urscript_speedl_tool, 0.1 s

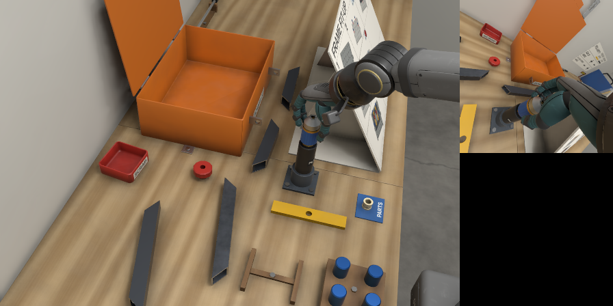R 161 601 656, 1 100 -1, -54 1 84, 38, tips 13 14 105, 20 65 105, 5 64 105. Base. Camera 1608, 2 71 70, 100 -3 0

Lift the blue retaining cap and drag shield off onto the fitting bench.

speedl(in_tool([0.000, -0.006, -0.006, -0.06, -0.01, 1.69]), a=5)
rq_move(133)
set_thumb([0.000, 0.000, 0.000])
set_index([0.000, 0.000, 0.000])
set_middle([0.000, 0.000, 0.000])
set_base([0.000, 0.000, 0.00])
